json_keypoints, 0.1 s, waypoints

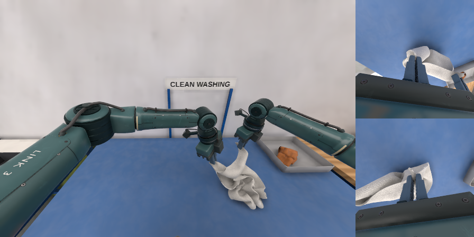R 535 -297 986, 15 0 -99, 49 -87 8, 7. L 451 -144 987, 4 -29 -96, 76 -62 22, 3. Base. Head 0 30. Camera 120 0 1373, 87 0 -50, 0 -100 0
{"right": {"points": [516.4, -296.3, 1104.8, 528.0, -285.0, 985.2, 541.1, -308.4, 987.3]}, "left": {"points": [446.1, -109.1, 1101.8, 459.4, -150.5, 989.4, 442.1, -136.5, 984.5]}, "base": [0.0, 0.0, 0.000], "head": [0.000, 0.525]}

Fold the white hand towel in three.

{"right": {"points": [504.0, -290.9, 1154.5, 518.9, -279.1, 1035.2, 533.3, -302.8, 1037.9]}, "left": {"points": [439.6, -98.5, 1153.6, 457.8, -134.2, 1040.0, 444.4, -120.1, 1035.2]}, "base": [-0.3, 0.0, 0.000], "head": [-0.001, 0.528]}
